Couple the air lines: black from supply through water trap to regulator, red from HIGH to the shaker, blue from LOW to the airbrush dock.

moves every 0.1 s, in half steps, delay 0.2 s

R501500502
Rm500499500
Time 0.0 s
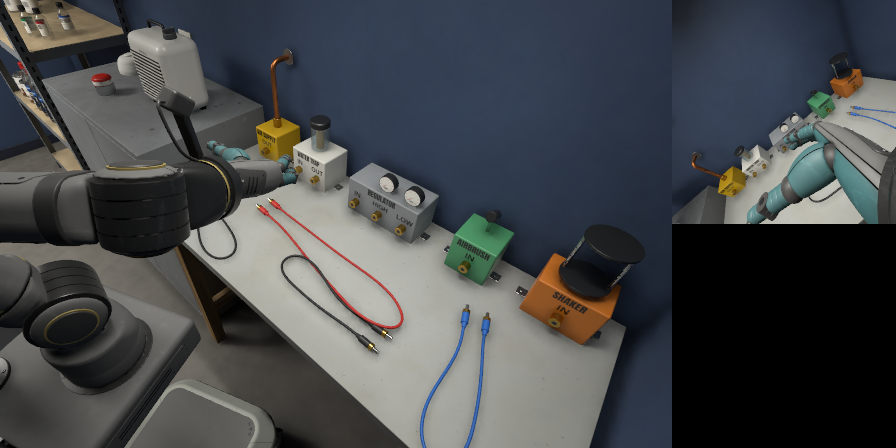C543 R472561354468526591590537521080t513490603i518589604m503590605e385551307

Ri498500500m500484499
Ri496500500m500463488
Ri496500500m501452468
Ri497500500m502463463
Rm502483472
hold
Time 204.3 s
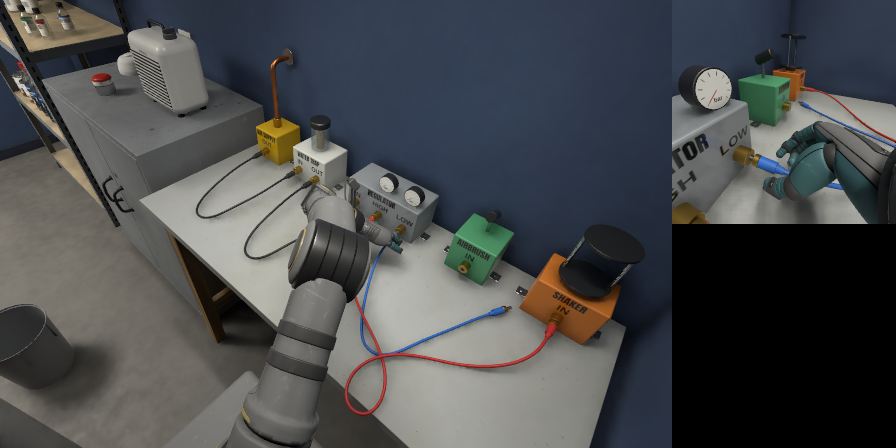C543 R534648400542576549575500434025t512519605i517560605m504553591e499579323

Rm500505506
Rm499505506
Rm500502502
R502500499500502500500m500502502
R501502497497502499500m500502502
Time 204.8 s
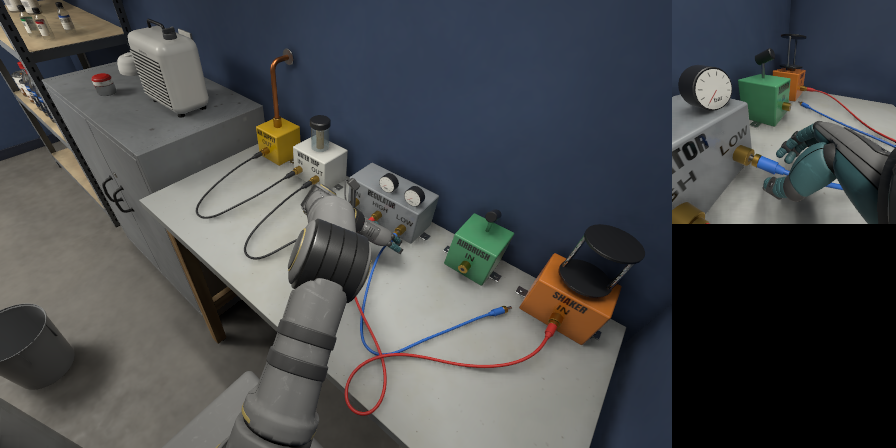C543 R534648400542576549575500434029t512519605i517560605m504561601e499579323

hold
Rm500502502
Rm500503502
hold
hold
Rt500508501i501495501m499495501
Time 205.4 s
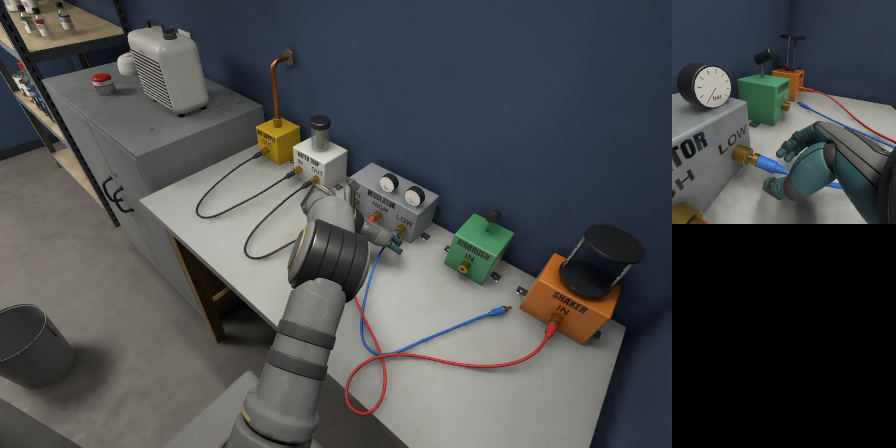C543 R534648400543577548575499434031t512519605i517560605m504565605e499579323

Rt501510500i501492499m499493499
Rt501511499i501491498m500492499
Rt502514497i500490497m500492498
Rt502513497i500492498m500493499
Rt502514496m500493499
Rt502515495i499493498m500493498
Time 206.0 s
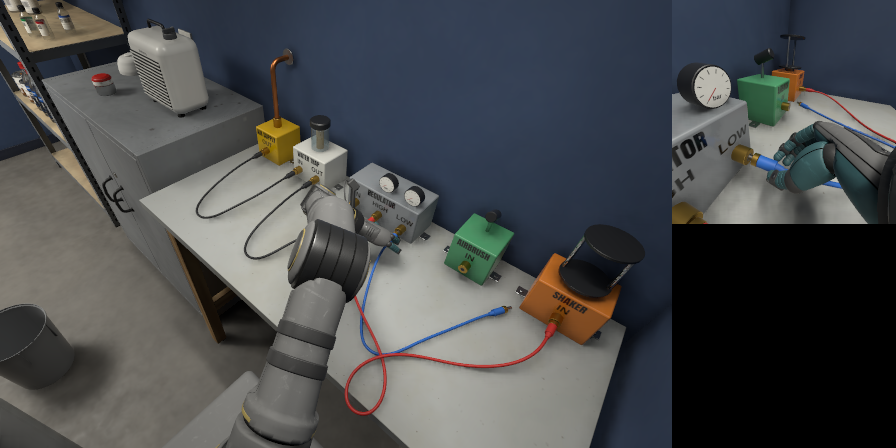C543 R534648400543577548575499434013t513529605i519552604m503557604e499579323

Rt501515495m501493498
Rt501515495m501493498
Rt501515495m501493497
Rt501515495
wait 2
R504496504
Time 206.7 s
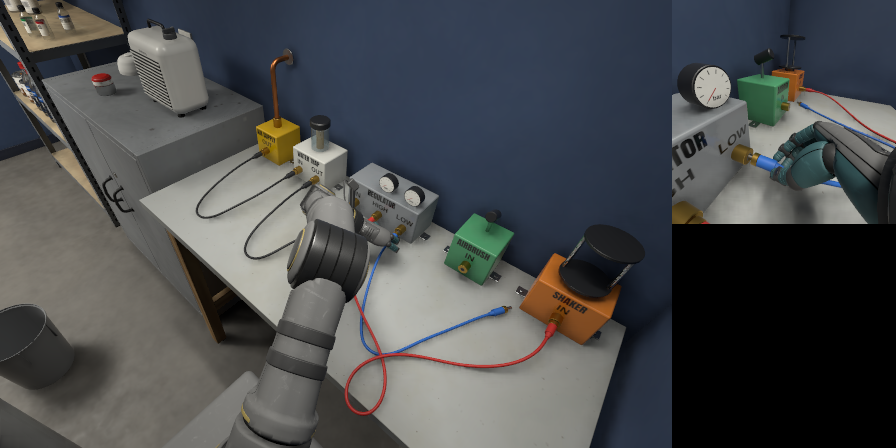C543 R534648400543577548575499434005t511533604i519551605m504550604e499579323

R506494508
R508492512
R512494514
R514496515
R515498517
R518500518t506513496
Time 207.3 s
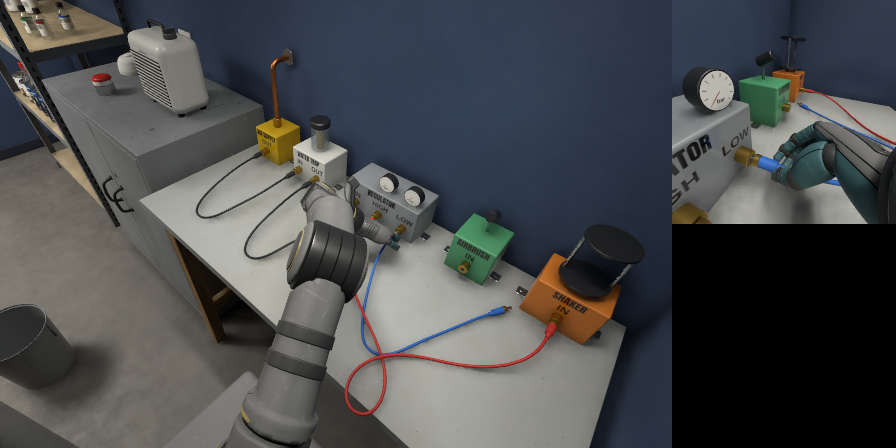C543 R534647401543577547575499434005t509533604i518551605m504550603e499580324

R518500518i500495498
R520500521t507513496i499494498m501495498
R519502520
R518502518
hold
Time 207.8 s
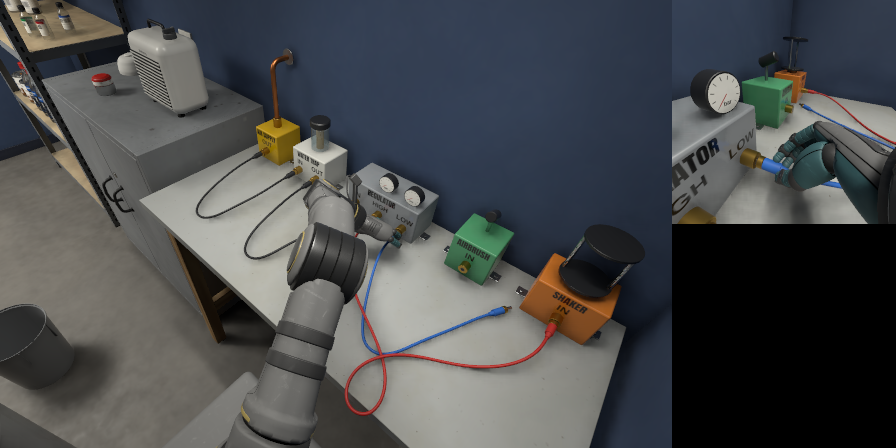C543 R536647403543577547575499433004t504533603i518550604m504552604e499581325

hold
Rm500496499
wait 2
R510502506m501496499
R506500504
R504500498
R500500496
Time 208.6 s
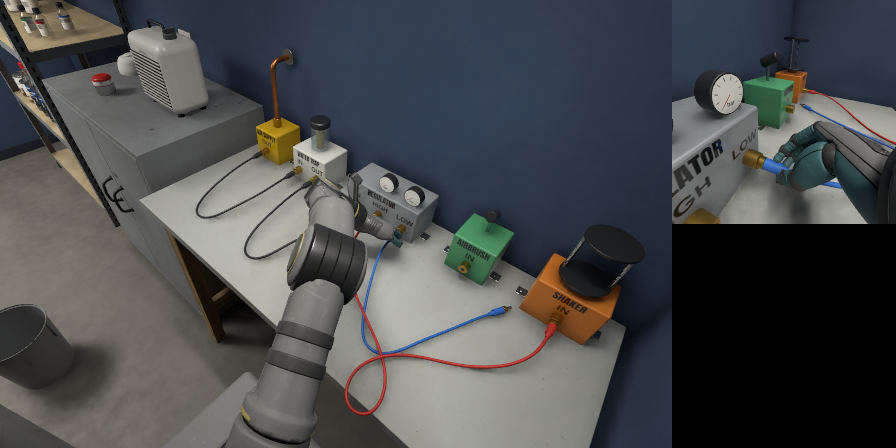C543 R536647403543577547575499433005t503534603i518550604m503553604e499582325

R500500496
hold
hold
Rt507512496
hold
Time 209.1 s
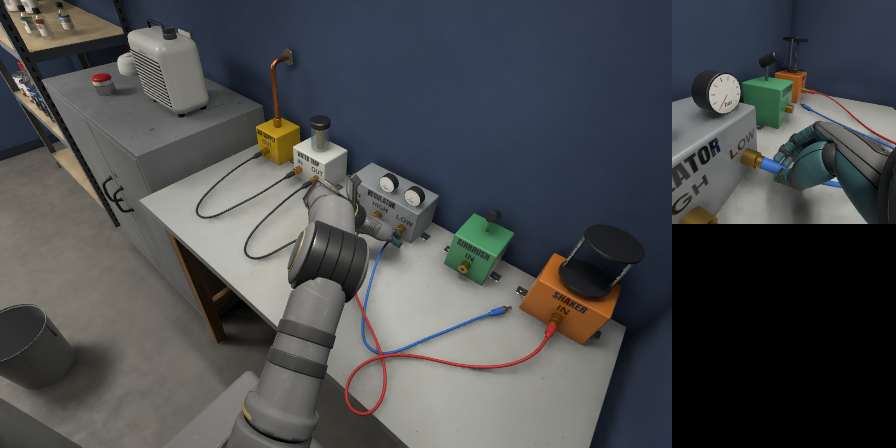C543 R535647402543577547575499434004t506534604i518550604m504552604e499581324

hold
Rt503492501i500505500m500505499
Rt504493501i499505500
Rt504494500i498505500m501505499
Rt502493500i498505500m501506500
Rt499491500i500505500m500505501
Rt499490500i501506501m499503502
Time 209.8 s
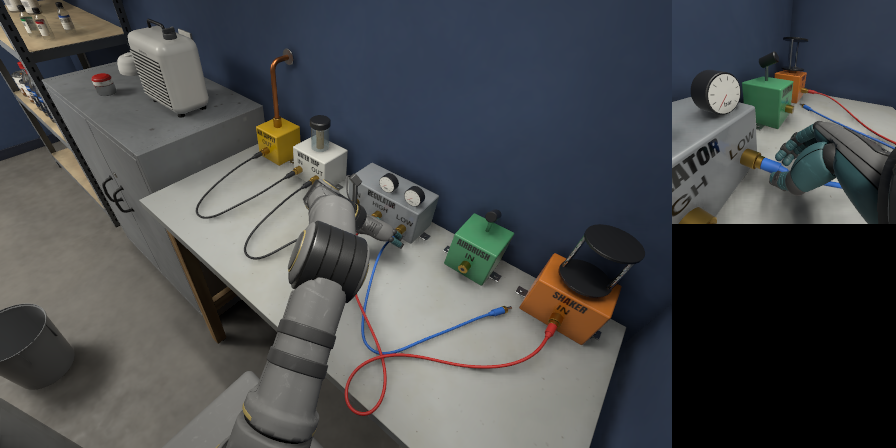C543 R536647402543577548575499434015t510528604i517555604m505557603e499581324

Rt499494500
Rt500497500m499500501
hold
hold
R496470493
R493440486
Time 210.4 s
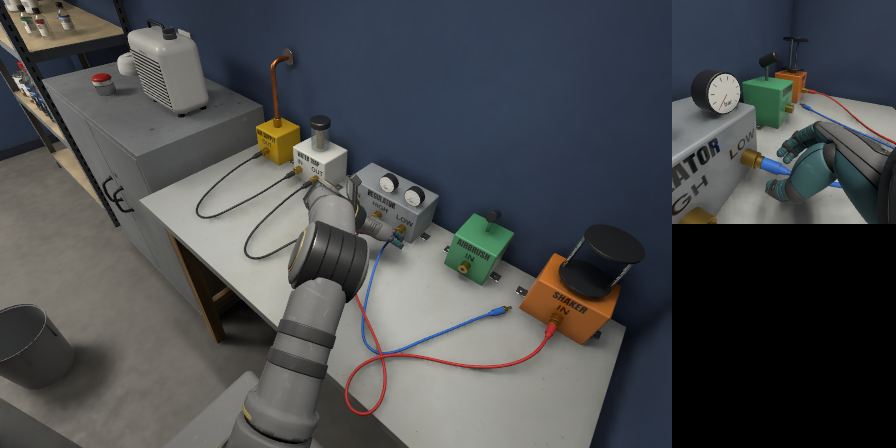C543 R535647402543577548575499434030t509518604i517561605m504561605e499581324

R491414469500504500500
R499410449500508500500
R530432431500516500500
R566458418501522502500
R595484412499528503500
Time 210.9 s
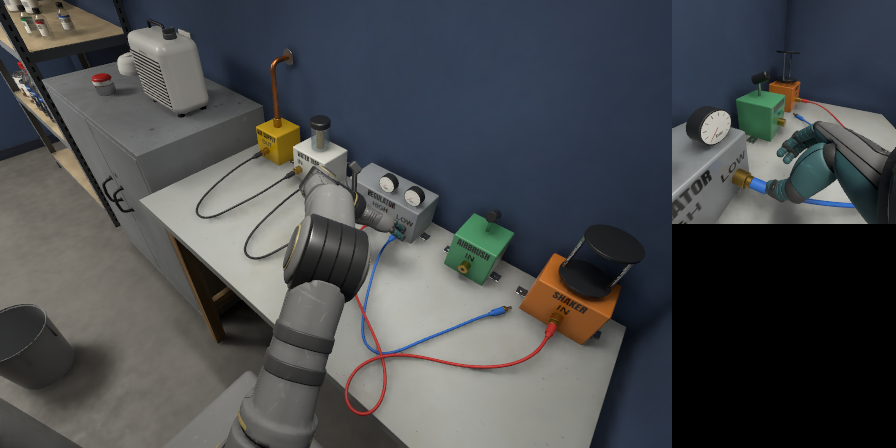C543 R534634397544577547573499432030t509518604i517561605m504561605e498573320

R605494411499530503500
R610498411498532501500
R609500410500532500500
R609500410500532500500
R607506410501530502500
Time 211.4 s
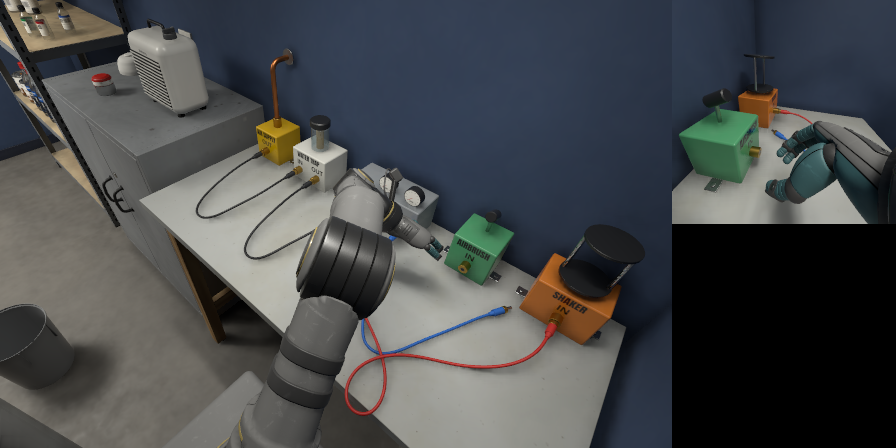C543 R553631380551577537559500419030t509518604i517561605m504561605e503566311

R601524416499528503500
R596550423498524501500
R581580435500518500500
R567596446500512500500
R542576463
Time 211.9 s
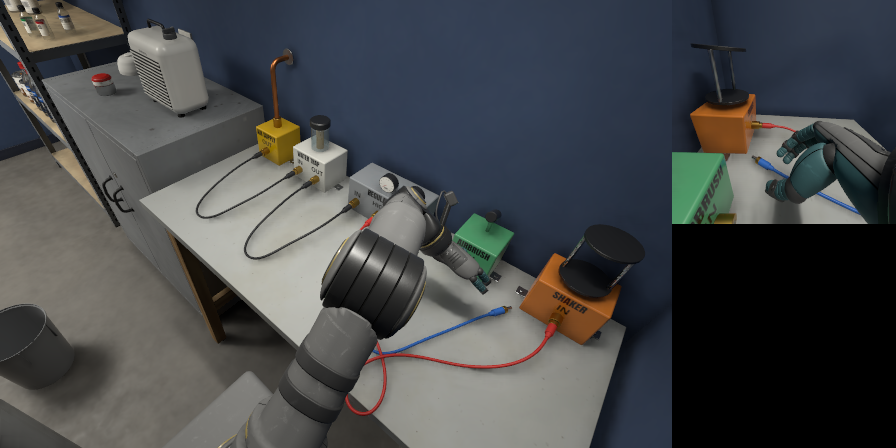C543 R574636362557578527542500409030t509518604i517561605m504561605e510567306

R521544480
hold
hold
hold
hold
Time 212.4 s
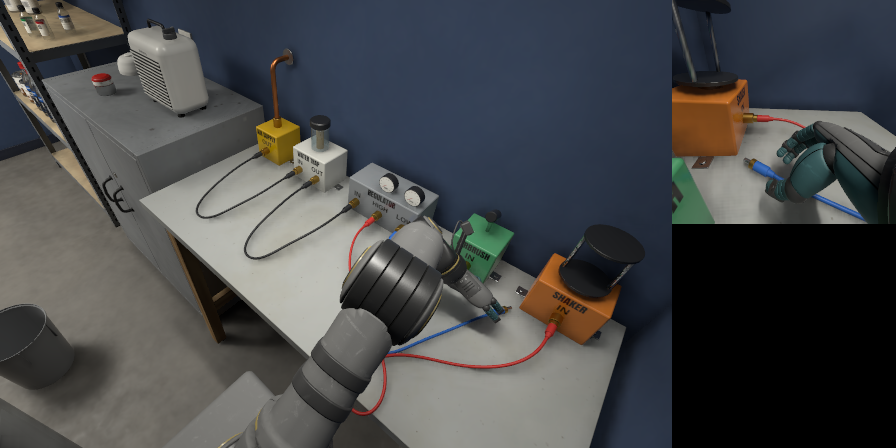C543 R581647357558578525539500408030t509518604i517561605m504561605e515572308

R521516498499506498500t504502500i496498500m501477477
R538532496499510498500m502475457
R541542497i496498500
R531538500501506497500t502505500i499498500m501496478
R519530502t502520495i502483495
R513526503t500504499i500496499
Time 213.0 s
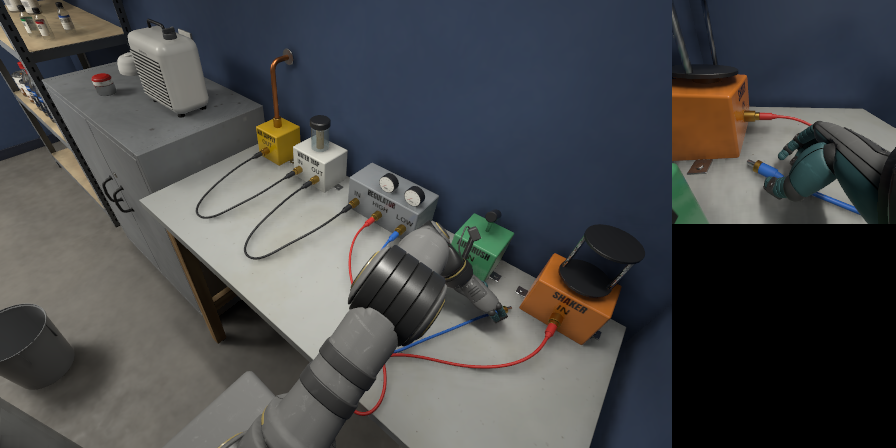C543 R586652356559578522535500406015t513520604i513559605m505536565e517576310

R507518501500500500500t499495501i499503501
Rt499489502
Rt499491502i499506502
hold
Ri499503500
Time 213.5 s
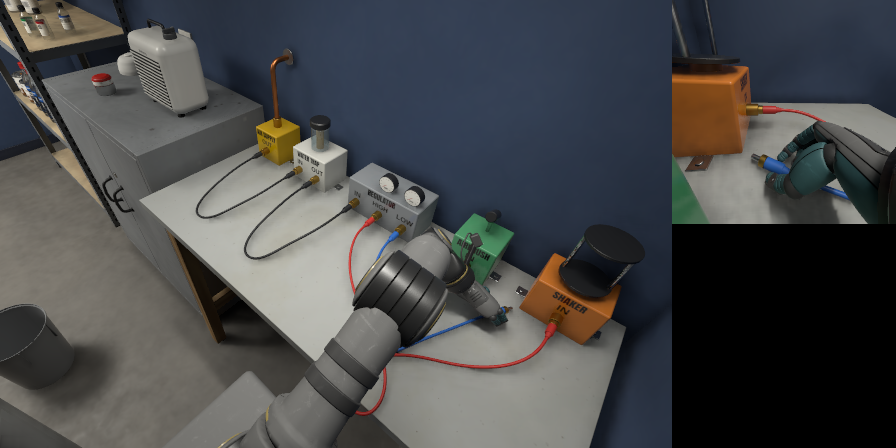C543 R588656357560577521534500406011t514523604i513556605m505536563e519580312

Rt498496500
Rt499505500i500495500
Ri500496500
Ri500495500
Rt499505500i500494500
Rt499505500i500494500
Rt499505500i501493500
